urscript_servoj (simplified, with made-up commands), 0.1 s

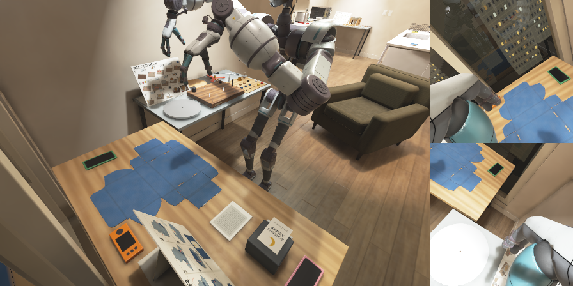R joints 60 120 -37 119 109 -69 10, 405 -578 411, -39 -1 -92, 92 -1 -39, 119, tips 21 -14 152, 30 130 154, 6 130 154. L joints 101 23 -55 109 50 -111 64, 705 -13 452, 0 0 -100, -100 0 0, 119, tips 22 14 152, 30 -130 154, 6 -130 154. Torso joints 486. Base. Camera 1246 622 751, -57 -54 -62, -71 70 4
right: servoj([1.0490, 2.0908, -0.6493, 2.0840, 1.9079, -1.2028, 0.1796])
right: rq_move(0)
right: set_thumb([0.021, -0.014, 0.152])
right: set_index([0.030, 0.130, 0.154])
right: set_middle([0.006, 0.130, 0.154])
left: servoj([1.7550, 0.4078, -0.9620, 1.9060, 0.8648, -1.9349, 1.1176])
left: rq_move(0)
left: set_thumb([0.022, 0.014, 0.152])
left: set_index([0.030, -0.130, 0.154])
left: set_middle([0.006, -0.130, 0.154])
set_torso([0.486])
set_base([0.000, 0.000, 0.0000])

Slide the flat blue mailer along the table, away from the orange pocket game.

right: servoj([0.8776, 2.0748, -0.4899, 2.0984, 1.9826, -1.4283, 0.2492])
right: set_middle([0.006, 0.130, 0.155])
left: servoj([1.7550, 0.4071, -0.9617, 1.9067, 0.8648, -1.9348, 1.1185])
